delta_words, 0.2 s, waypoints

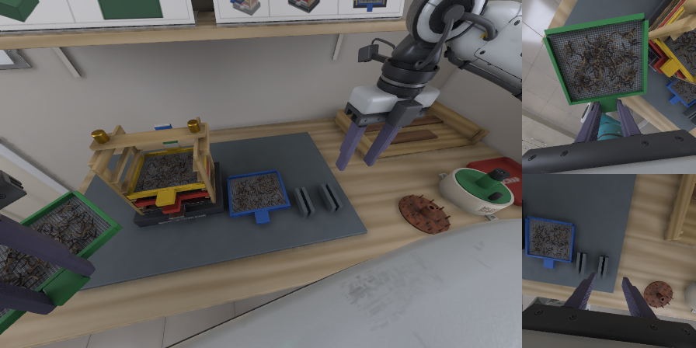R 221 290 286, 0 100 -2, 98 0 20, 62. L -257 264 39, 21 97 -12, 51 -1 86, 35. Base. Camera 452, 0 76 65, 100 0 0

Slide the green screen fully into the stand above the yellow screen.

R right 0 L right 30 up 1 near 8 cw 21 close 10 B500500500
